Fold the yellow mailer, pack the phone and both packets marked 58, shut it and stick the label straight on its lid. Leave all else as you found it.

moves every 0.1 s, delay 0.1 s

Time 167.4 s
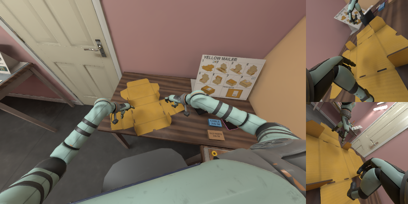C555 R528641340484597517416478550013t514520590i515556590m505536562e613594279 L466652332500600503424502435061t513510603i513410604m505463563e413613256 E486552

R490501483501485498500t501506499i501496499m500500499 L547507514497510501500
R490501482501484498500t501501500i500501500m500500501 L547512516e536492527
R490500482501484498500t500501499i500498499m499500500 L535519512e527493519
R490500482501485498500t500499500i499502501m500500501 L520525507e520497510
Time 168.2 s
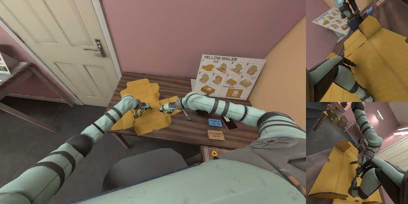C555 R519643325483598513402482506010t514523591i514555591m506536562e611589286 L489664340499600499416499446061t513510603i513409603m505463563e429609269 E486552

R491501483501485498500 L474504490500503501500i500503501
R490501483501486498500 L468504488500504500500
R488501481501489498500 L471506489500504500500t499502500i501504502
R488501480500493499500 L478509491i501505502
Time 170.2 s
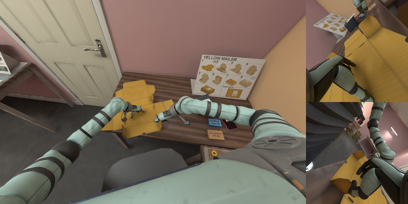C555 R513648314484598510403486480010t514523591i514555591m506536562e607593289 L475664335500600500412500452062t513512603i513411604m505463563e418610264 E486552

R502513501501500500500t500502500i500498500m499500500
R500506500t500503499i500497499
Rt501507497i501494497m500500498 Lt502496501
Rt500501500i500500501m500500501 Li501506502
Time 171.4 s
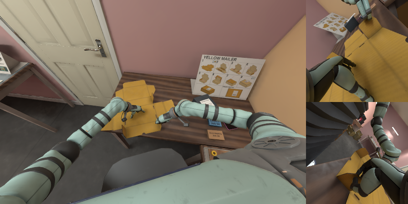C555 R514653314484598511403486480000t515532591i516545592m505536563e606595288 L475664335500600500412500452061t513511603i513411604m505463563e418610264 E486552

R498497505498500499500t500502498i500497498m500500499 Li501506501
R494492513495500499500t501508495i501492494m500500498 Li501506501
R492490519494499499500t502514491i503488490m500500497 L496509498i501505501
R492492522493499498500t502514490i502487490m500500497 Lt502494502i501505501
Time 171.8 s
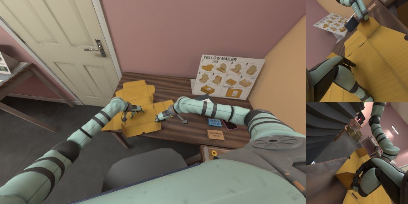C555 R512651319485599505403486480000t516532590i518544591m505536561e603593293 L475664336500600500412500452061t513511603i513411604m505463563e418610264 E486552

R493494524493499498500t501516490i500486490m500500497 Li501504501
R493496525493499499500i502486490m500500497 Li502504501
R493500524494499499500 Li503503501
R493504524494499498500m500500497 Li504503501
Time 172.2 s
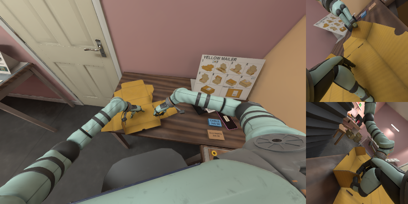C555 R510650328487599494403486479000t516533590i516544592m505536558e596593300 L475664336499600500412499452061t513511603i510411603m505463563e418610264 E486552

R494509523493499498500 Li505503501
R495512521493499498500 Lt502493502i505502501
R495516519494500498500m500500498 Li505502501
R496519517494500498500 Li505502500
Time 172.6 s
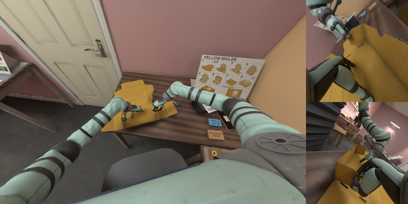C555 R507654337490598484403486480000t516533590i516544592m505536555e585594306 L475664336499600500413499452061t514511603i512411603m505463563e419610264 E486552

R497515511495499499500 Lt501493502i505502500
R499508504m500501499 Li505501500
Lt500493502i505501500
Li505501500
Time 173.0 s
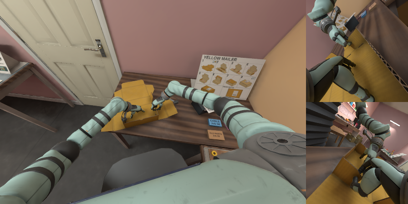C555 R507658340491597479403486480000t516533590i516544592m505537554e580595307 L475664336499600500413499451061t514511603i513410603m505463563e419610264 E486552

Li505501500
Rt500508496i501492495 Lt499493502
Rt499500500i500499500 Li504501500
Rt500499500i500501500 Li504501500
Rt499498500i498502500 Li504500500
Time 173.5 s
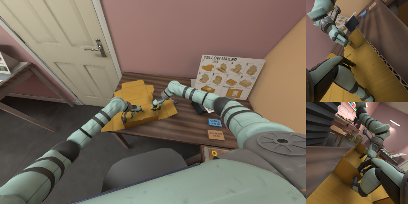C555 R507658340491597479403486480000t516532590i517545592m505537553e580595307 L475664336499600500413499451061t514511603i513410603m505463563e419610264 E486552

Rt500497500i499503500
Rt500497500i500503500
Rt500496500i499505500m500500501 Lt498493502i504500500
Rt499498500m500499504 Li504500500
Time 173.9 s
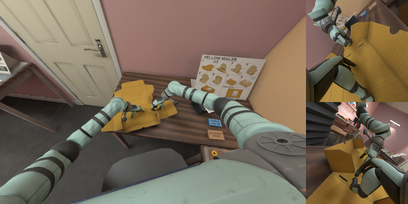C555 R507658340491597479403486480001t516529590i516548592m505537554e580596307 L475664335499600500413499451061t514510603i513410603m505463563e419610264 E486552

Rm500499506 Li504500500
Rm500499506 Li504500500
R498489505t499495501i499505500m500500505 Li504500500
R495470514t499494502i499506500 Lt498494501
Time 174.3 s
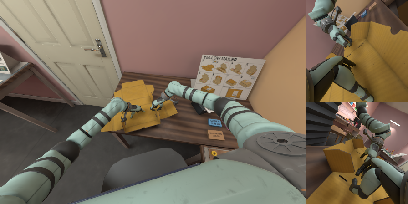C555 R507656341491597479403486480004t515527590i515552592m505536560e580595308 L475664335499600500413499451061t513510603i513409603m505463563e418610264 E486552

R493460524503500500500t500495501m500501502 Li504500499
R491462533508501501500t500497500
R490473541511501501500t500499499
R487487547512501501500
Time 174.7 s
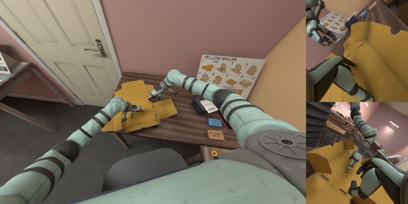C555 R503642355490599489403488479012t514522591i514557592m505537562e576587314 L475664335499600500413499451062t513511603i513409603m505463563e418610264 E486552

R486502548513501502500
R486515545514501502500 Li505499500
R490526532513501501500t500502500i500499500 Li505499499
R496534514511501500500t500504499i500496498 Lt498493501
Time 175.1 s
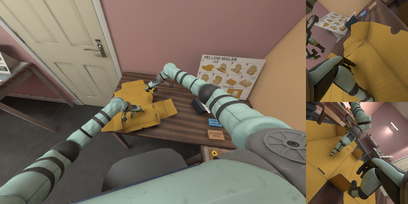C555 R498647374487599507403489478012t514522590i514557592m505537562e558587317 L475664335499600499413499451062t513511603i513409603m505463563e419610264 E486552

R500529503508501500500t500502500i500497500
R501515500t500502499i500497499
R501504500502500500500t501507497i501493497m500500498 Lt497495500i504500500
Rt500501500i500499500m500500501 Lt497496500i504500500
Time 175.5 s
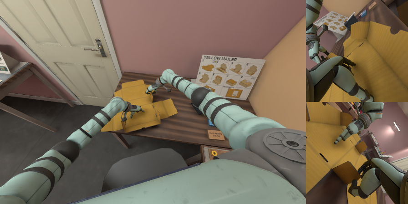C555 R498655375487598515403490478006t514526589i515553591m505537562e554590315 L475664335498600499413498451061t513510603i513408603m505463563e419610264 E486552

Rt500502499i500497499m500500499
Rt500497502i500501502m500500501 Li504501500
R500499499t500502501i500497501 Li504501500
Ri500497501m500500501
Rt500504501i500496501 Li503501500
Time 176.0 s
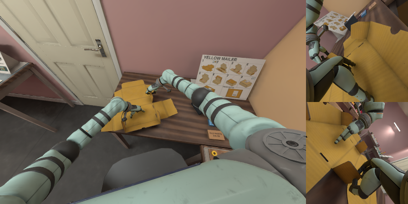C555 R498655375487598515403490477004t515527590i515550591m505537562e555590315 L475664335499600499413498451062t513511602i513409603m505463563e419610264 E486552

Rt500504500i501495500 Li503501500
R500499500i501495500 Lt496495501i503501500
Rt500503500i501495499
Rt500503500 Li504501500
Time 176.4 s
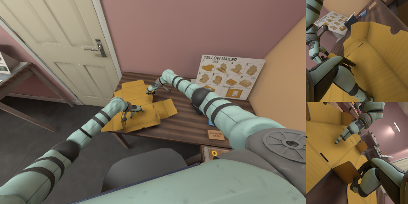C555 R498655375487598515403490477000t515531590i516545592m505537562e555590315 L475664335499600499413498451062t513511602i513409603m505463563e419610264 E486552

Rt501504497i501495497m500500499 Li504501500
Rt502510493i502491493m500500497 Li504500500
Rt502514490i503486490 Li504500500
R500496496501500500500i503487490m500500497 Li504500500
R501491490503501501500t502515491i503486490m500500497e529503497 Li504500500
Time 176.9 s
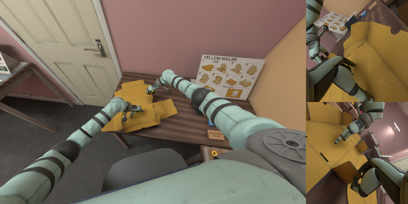C555 R498655375487598516403490477000t515532590i516544591m505537559e557590315 L475664335499600499413499451062t513511602i513409603m505463563e419610264 E486552

R503489485504501501500e538503495 Li504500500
R504489482504500501500m500500497 Li504500500
R505491481505500502500i503485489
R504492480505500502500
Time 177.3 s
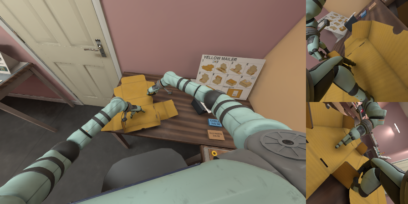C555 R499651368485596523403490478000t514532590i516544592m506537556e572592312 L475664335499600499413499451062t513511603i516409603m505463563e418610264 E486552

R504495479504500501500t503515490m500500498
R504499479504500501500 Lt496494500
R505502479504500501500 Li499500499
R505505479504500501500t504515491m500501498 Li497500499
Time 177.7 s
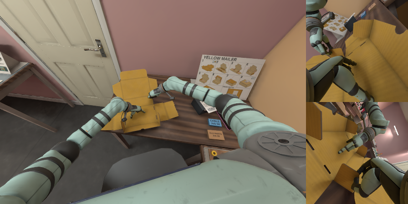C555 R501649360484594530403490478000t513533589i516544593m506537554e583593308 L475664335499600499412499452062t513511602i517409603m505463563e418610264 E486552

R505509480504499501500 Li497501499
R504513482504499501500 Lt496495501i496501499
R504517484504500501500t505514494i504484487 Li498501500
R504520486504500501500 Li497501500
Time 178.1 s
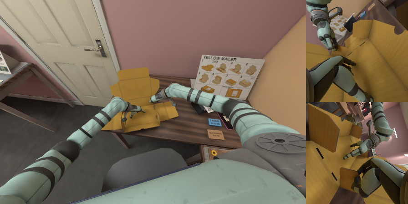C555 R503652353482591537403489478000t514533588i516545593m506538553e589596303 L475664336499600499412499452062t511511602i515409603m505463563e418610265 E486552

R503518492503500500500 Li497501499
R501513498 Lt499495501i498501500
R500509502
R500506503 Lt501495501
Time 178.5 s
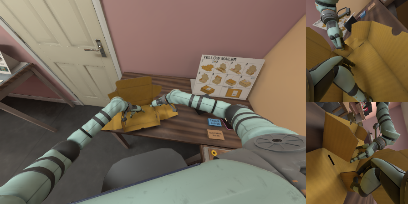C555 R504656349481590540403489478000t515532589i516544592m506538553e591598300 L475664336498600499412498452062t510510602i512409603m505463563e418610265 E486552

Li500502500
Li500502500
Lt502496501i501502500
Li501502500
Lt503496501i501502500
Li501502500
L497507499t504496501i501502500
L497488498i501502500
L497463498i501502500
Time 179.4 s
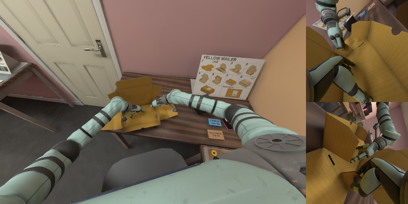C555 R504656349481590540403489478000t515532589i516544592m506538553e591598300 L475664335498600499412498452060t512509603i512409603m505463563e417610265 E486552

L497443496503501496500t500501501
L494438491508504492500t499503500i500498499
L483450479511505489500t499503500
L470466466512506487500e463507453
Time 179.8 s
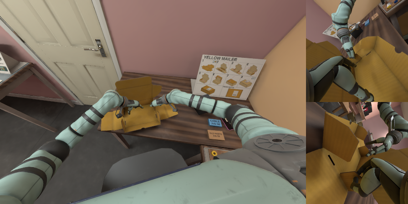C555 R504656349481590540403489478000t515532589i516544592m506538553e591598299 L473641332506600507411509456058t513509604i513414605m505463563e405607259 E486552

L461484458512507485500e466511437
L457498455513507485500t500501500e472509428
L459510455513506486500e483508427
L462518457513506487500e495508432
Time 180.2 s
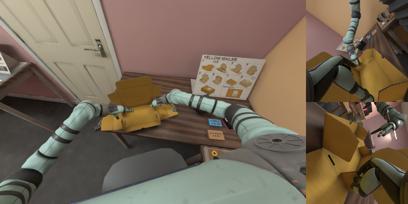C555 R504656349481590540403490478000t515532590i516544592m506538553e592598299 L457636315528593525412535469059t513511603i513414605m505463563e394611230 E486552

L475514472509504491500
L490506489
hold
hold
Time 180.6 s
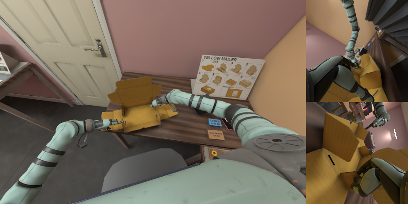C555 R504656349481590540403490478000t515532590i516544592m506538553e591598299 L449641305539586532415547477059t513511603i513414605m505463563e394612219 E486552

hold
hold
L500499500
L500500501
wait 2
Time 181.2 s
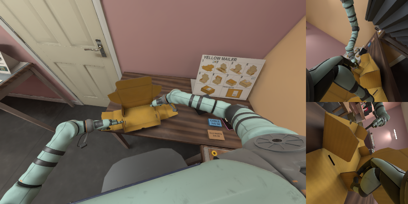C555 R504656349481590540403490478000t515532589i516544592m506538553e591598299 L449641305539586532415547477059t513511603i513414605m505463563e394612219 E486552

hold
Lt509494502i500493497m500500502
Lt534474500i503483493m499497518
Lt549448487i507470482m498466541
Lt541427470i508470479m498421530
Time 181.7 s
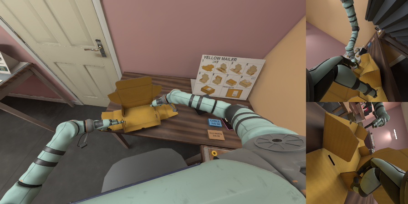C555 R504656349481590540403490478000t515532589i516544592m506538553e591598299 L449641305539586532415547477048t543491604i516401600m504461582e394612219 E486552

Rt502514493i504484487 Lt507423459i507480483m499414508
hold
hold
Lt490491495m501491492
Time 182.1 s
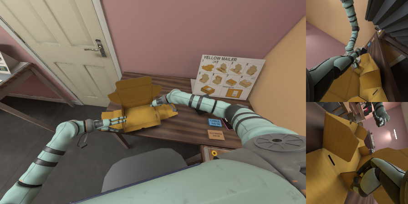C555 R504656349481590540403490478000t515532589i516544592m506538553e591598299 L449641305539586532415547477025t554417564i522383586m503376591e394612219 E486552

L501500501t493496499m500495495
L503512506502500499500t495498500
L506528514505499498500m500499498
L507536518506498498500t498499500
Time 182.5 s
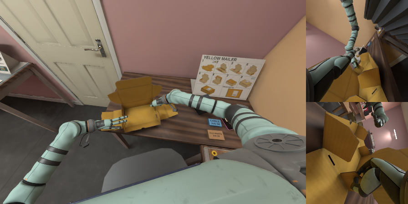C555 R504656349481590540403490478000t514532589i516544592m506538553e591598299 L450647309540584535416549478023t547413563i522383586m503372586e399616220 E486552

L507536518505498499500t500499499
L504525519499501498500
L501512520491506497500
L499505520486508497500t501500500
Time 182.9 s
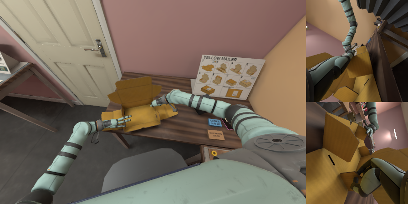C555 R504656349481590540403490478000t514532589i516544592m506538553e591598299 L452658317545583532417553480022t547412562i522383586m504372586e405619231 E486552

L497505519485509498500
L498507518485509498500i500497497
L498508517486509497500t498500502
L498511514487508497500i500497497
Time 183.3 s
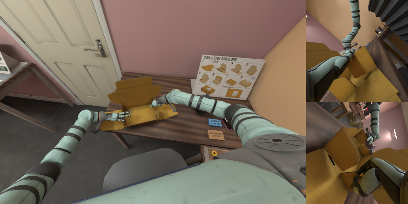C555 R504656349481590540403490478000t514532589i516544592m506538553e591598299 L451661324552585507417552480023t548413561i522381584m504372586e407613252 E486552

L499514512488507498500t498501502i500498497
L499514509491505499500t498501502i500498497
L500513503495503501500t500502502
L499511499497501502500i500498498
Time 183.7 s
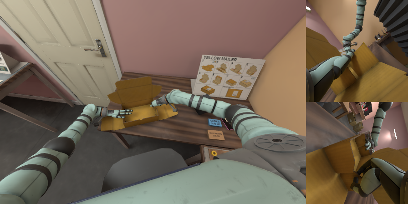C555 R504656349481590540403489478000t514532589i516544592m506538553e591598299 L451666328555583492417553480023t550412558i522381583m504372586e416605269 E486552

Rt503513494i504484486 L499509498i500497497
L499508498500500501500i500498498
Lt495502508i501498497
Lm500500501
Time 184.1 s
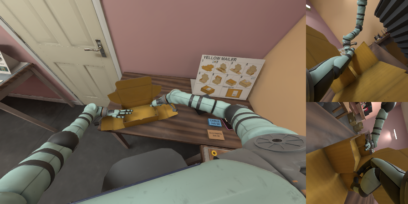C555 R504656350481590540403489478000t514532589i516544592m506538553e591598300 L451666328555583490417552479024t551412556i522379581m504371586e418604272 E486552

Rt502511495i503486488 Lt493502509i500499499
R500504500t501505498i501493496 Lt492502510i500501501m500500501
R500502500t500499500i500501500 Lm500500499
R501496499 Lt491503511
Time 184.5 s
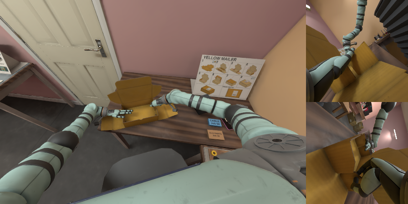C555 R504656349481590540403490478000t514532590i516544592m506538553e591598300 L451666328555583490417552480024t552412557i523379581m504371586e418604272 E486552

R501488497t501498500i500502500 Lt490503511
R504473492499501500500t501497500i500502500 L500508497t488502512m500499498
R508458485498503500500t500495500i499505500 Lt491504510
R516461483492510499500t499489501i498512500m500499504 Lt495504510
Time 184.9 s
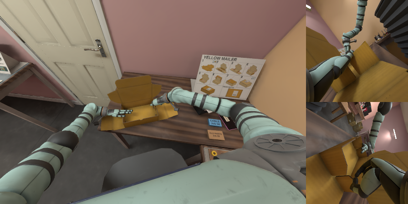C555 R506645345482590539403490480001t515529590i516547592m506538553e597593299 L451666328555583490417553479021t538410562i523380581m504373588e418603272 E486552

R524474487485518499500t499486501i498516499m500498506 Lt498504508m500498497
R530485492482522499500t499483503i498519500m500499507 Lt503506508
R533493494481523499500t499483507i498519505m500500505 Lt504506508m499498496
R535497495481523499500t499484512i499519512m500500504 Lt512508507m499498496
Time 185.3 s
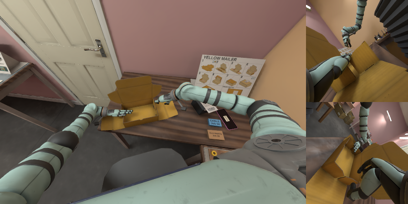C555 R519638340493598519401490513027t513512593i513567593m506536560e607585295 L451666329555583491417553480021t530409564i522379581m505372588e418604272 E486552

R535498496482522499500t499481511i500518512 Lt513507506m499498495
R523499497487515500500t500483506i500515506 Lt514508505
Lt516507504m498499495
Lt517508503m498500497
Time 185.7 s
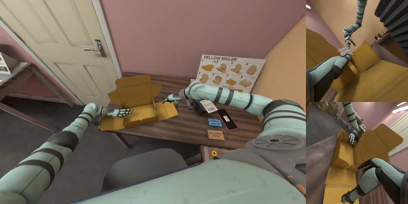C555 R529638338495600502407495536058t513492604i512588604m506536562e613580292 L451666329555583491417552479023t531411565i522379581m504370583e418604271 E486552

Lt520508502m498500498
Rt500499500 Lt522508501
Ri501501500 Lt524508500m498501501
Ri502501500m499501507 Lt523508500m498501502
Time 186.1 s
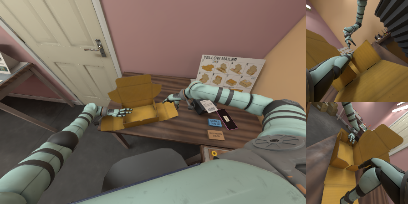C555 R529638338495600502407495536061t513489603i512589604m506536562e613580292 L451666329555583491417552479024t538411563i523379581m504370580e418604271 E486552

Ri503500501m498509526 Lt521508500m499501503
Ri504500501m498532540 Lt519509501m499501504
Rm499551536 Lt517510501
Rm499546519 Lt516510501m499502504
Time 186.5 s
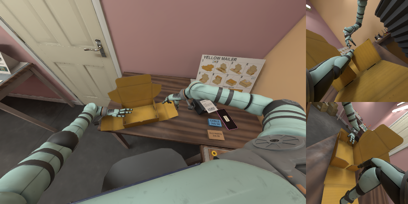C555 R529638338495600502407495536073t513490603i516589604m503561601e613580292 L451666329555583491417552479025t549412559i523379581m504370582e418604272 E486552

Ri501500500m500524504
Rm500511499 Lt513510502m499502503
Lt509508504m499502503
Lt507509507m499502503
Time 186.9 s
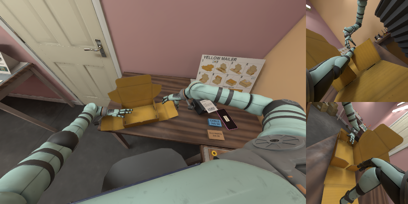C555 R529638338495600502407495536081t513490603i517589604m503588605e613580292 L451666329555583491417552479026t555414556i523379581m504371584e418603272 E486552

R503500499499503501500t500503501i500493501m500495500 Lt506508507m499502503
R518504497493513505500t500508501i500488501m500489500 L500509495501499502500t506509509m499503504
R532507496488522510500t500511501i500486501m500488500 L500510495502498502500t504508509m499502503
R538508495486526512500t500512500i500495500m500489500 L500510495503498502500t504508509
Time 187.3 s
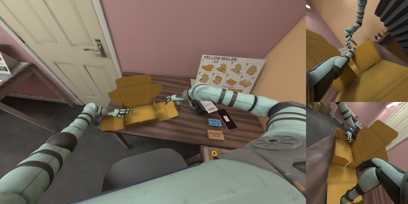C555 R537640337487599494415492553070t513496605i517578605m503580605e618578286 L451665329555583493417552479025t552413559i523379581m504372586e416605269 E486552

R538510495485527512500t499504500i500496500m500495500 L500511495503499502500t504509509m498501502
R535513495485527512500t499504500m500496500 L500511495t505509509m498501501
R531517495486527512500t500504500i500496500 Lt505509509
R520526495486527512500t500509500i500494500m500497500 Lt510511507
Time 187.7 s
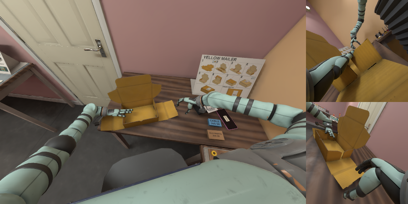C555 R551646335463591482446494584059t512503605i517574605m503574605e624575275 L450665330554584495417552479024t545413564i523379581m503373588e415606268 E486552

R509534496488524510500t500501500i500499500m500499500 Lt512510505
R501537498493513505500t500499500
R498534498498504501500m500501500 Lt514511504
R497519499t500499500 Lt515511504m499498497
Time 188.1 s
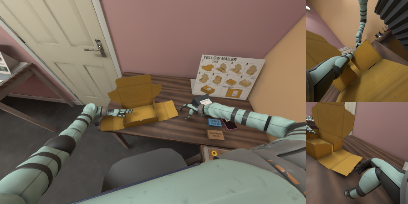C555 R553661333450585482466500594055t513505605i517573605m503573605e621585271 L450665330554584496417552479024t543413566i523379581m503374589e415606268 E486552

R498505500 Lt513510503
Lt514509502m499498496
Lt516510502m499497496
Lt516509501m499497495
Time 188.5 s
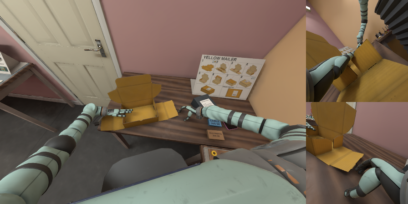C555 R553663333451585482466500594056t513505605i517573605m503573605e621586271 L450665330554584495417552479025t543414566i523379581m503373588e415606268 E486552

Lm499497495
R499499501 Lt515509502m499498495
Lm499498495
Lt515509502m499499495
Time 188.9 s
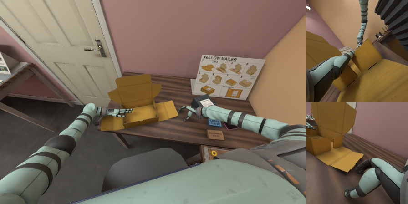C555 R553663333451585482466500594056t513505605i517573605m503573605e621587271 L450665330554584495417552479027t546414564i523379581m503370584e415606268 E486552

Rm500501501 Lm499500497
Lt512508503
Rm500502501 Lt513509503
R490499497m500502500 Lt513509503
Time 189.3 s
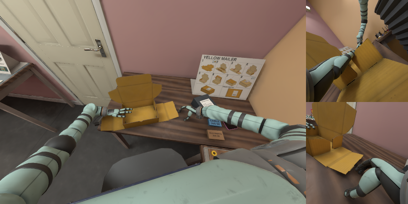C555 R553662334451585482466500594056t513505605i517573605m504573606e621587271 L450665330554584495417552479027t548414563i523379581m503370580e415606268 E486552

R474499492 Lm500501502
R469490492501495499500 Lm500501503
R474474498504487497500i501501500
R478465504510479496500i502501500m500499500 Lt511508504m499502504
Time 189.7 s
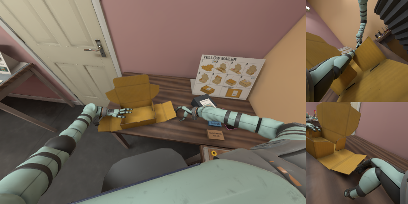C555 R543658332454587481458498591056t513505605i517573605m504575605e619586275 L450666330554584495417552479029t554416562i523379581m504370581e415606268 E486552

R477463507516472495500i501501500 Lt507507504m499502504
R473466508520467497500e494493518 Lt505506505
R467471508523465501500i501502500 Lm499502504
R460478507524466505500i501503500 Lt503506505
